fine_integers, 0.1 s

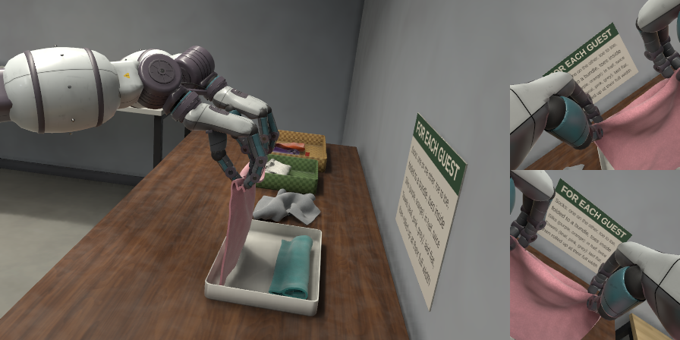R 1104 -29 1067, 31 -2 -95, 95 5 31, 2, tips 22 46 152, 29 69 154, 6 68 154. L 1109 148 1066, 31 -1 -95, -95 9 -31, 0, tips 22 -48 152, 30 -69 155, 6 -67 154. Base. Camera 1219 -923 1402, -10 94 -33, 99 13 9
110403,-2875,106694,19918,20883,2951,173,2219,4635,15246,2948,6920,15439,553,6778,15416,110889,14830,106628,-19549,21455,-3213,0,2238,-4769,15233,3037,-6883,15505,600,-6705,15371,0,0,0

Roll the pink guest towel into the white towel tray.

108355,-2861,106446,19923,20890,2959,0,2310,5722,14899,2954,6120,15136,588,6476,15299,108857,14883,106366,-19539,21465,-3221,0,2242,-5828,14873,2976,-5977,15183,620,-6383,15214,20,4,-3
